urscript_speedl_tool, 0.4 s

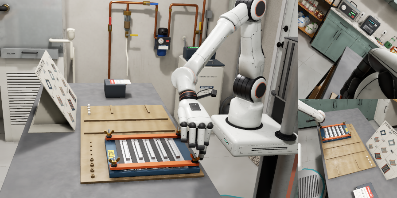R 208 572 1050, 4 97 -24, 18 -24 -95, 0, tips 30 63 114, 25 67 176, 9 62 106, -14 57 94, -31 55 85. Base. Camera 645, 2 34 94, 100 -5 0

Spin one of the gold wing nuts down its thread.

speedl(in_tool([-0.061, 0.036, 0.009, 0.00, 0.00, 0.00]), a=5)
rq_move(255)
set_thumb([0.000, 0.000, 0.000])
set_index([0.002, -0.002, -0.002])
set_middle([0.000, 0.000, 0.000])
set_ring([0.000, 0.000, 0.000])
set_little([0.000, 0.000, 0.000])
set_base([0.000, 0.000, 0.000])
